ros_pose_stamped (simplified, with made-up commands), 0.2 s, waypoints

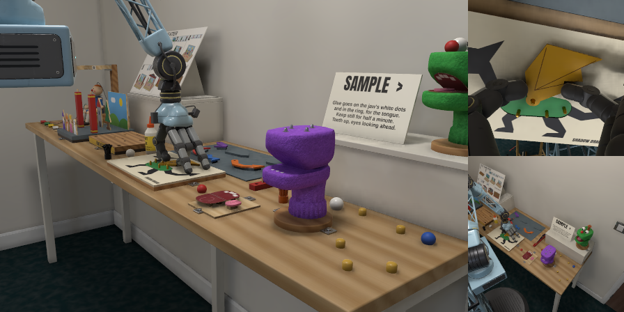R 417 458 19, 0 -2 -100, 40 -92 2, 43, tips 0 -36 159, 30 113 166, 0 30 160, -30 113 167. Camera 186 -746 313, 32 92 -22, 94 -33 -1
pose: {position: {x: 0.4172, y: 0.4580, z: 0.0191}, orientation: {x: 0.979, y: 0.202, z: -0.001, w: 0.010}}
gripper: {position: 0.0433}
thumb: {thumb_x: 0.0000, thumb_y: -0.0362, thumb_z: 0.1586}
index: {index_x: 0.0303, index_y: 0.1133, index_z: 0.1663}
middle: {middle_x: 0.0000, middle_y: 0.0304, middle_z: 0.1601}
ring: {ring_x: -0.0303, ring_y: 0.1125, ring_z: 0.1665}

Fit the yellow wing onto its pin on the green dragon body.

pose: {position: {x: 0.4171, y: 0.4580, z: 0.0191}, orientation: {x: 0.979, y: 0.202, z: -0.001, w: 0.009}}
gripper: {position: 0.0442}
thumb: {thumb_x: 0.0000, thumb_y: -0.0363, thumb_z: 0.1595}
middle: {middle_x: 0.0000, middle_y: 0.0313, middle_z: 0.1600}
ring: {ring_x: -0.0303, ring_y: 0.1124, ring_z: 0.1662}
